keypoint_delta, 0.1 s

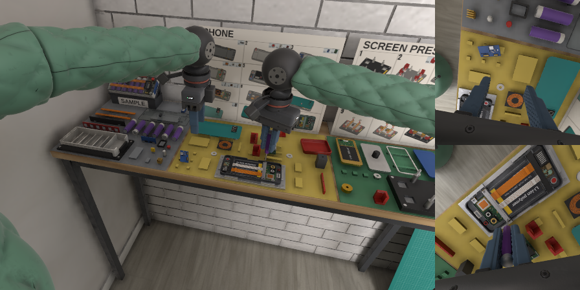R 146 413 531, 0 100 0, -80 0 59, 13. L -44 391 596, 0 100 0, 21 0 98, 51. Camera 488, 2 62 79, 100 -3 0

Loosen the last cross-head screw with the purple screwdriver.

R500500500483500501518500498 L500500500
